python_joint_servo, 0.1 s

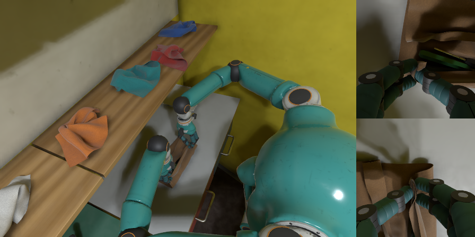R joints 83 58 -69 106 88 -87 -109, 438 -163 859, -11 1 -99, -99 10 11, 0, tips 0 -11 146, 12 7 147, -12 6 148. L joints 88 41 -69 101 -99 85 -9, 451 30 868, 1 -9 -100, 5 -99 9, 0, tips 0 7 147, 12 -6 148, -12 -6 147. Torso joints 452. Base. Camera 173 393 1659, 34 -61 -71, -91 -42 -7
right.servo_j([1.449, 1.010, -1.201, 1.853, 1.539, -1.521, -1.898])
right.gripper.move(0.000)
right.move_thumb(0.000, -0.011, 0.146)
right.move_index(0.012, 0.007, 0.147)
right.move_middle(-0.012, 0.006, 0.148)
left.servo_j([1.532, 0.712, -1.196, 1.767, -1.729, 1.485, -0.162])
left.gripper.move(0.000)
left.move_thumb(0.000, 0.007, 0.147)
left.move_index(0.012, -0.006, 0.148)
left.move_middle(-0.012, -0.006, 0.147)
torso.move(0.452)
base.move(0.000, 0.000, 0.000)

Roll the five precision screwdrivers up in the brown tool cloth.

right.servo_j([1.455, 0.990, -1.202, 1.802, 1.559, -1.537, -1.938])
right.move_thumb(0.000, -0.001, 0.143)
right.move_index(0.012, -0.001, 0.144)
right.move_middle(-0.012, -0.002, 0.144)
left.servo_j([1.541, 0.697, -1.206, 1.735, -1.734, 1.493, -0.176])
left.move_thumb(0.000, -0.003, 0.143)
left.move_index(0.012, 0.004, 0.144)
left.move_middle(-0.012, 0.000, 0.145)
